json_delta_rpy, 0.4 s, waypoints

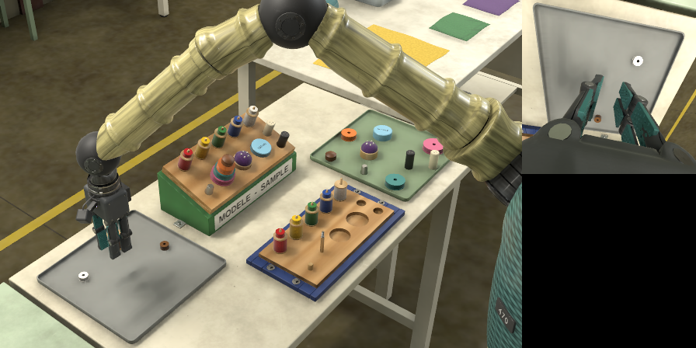R 828 -487 104, -2 0 -100, 53 -85 -1, 30. Base. Camera 794 785 1204, -18 -78 -60, -98 22 0

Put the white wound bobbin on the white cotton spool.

{"arm": {"position": {"x": 73.6, "y": -9.0, "z": -25.9}, "rotation": {"roll": 0.0, "pitch": -0.4, "yaw": -0.7}}, "base": {"forward": 0.1, "left": 0.0, "turn_left": 0.0}}
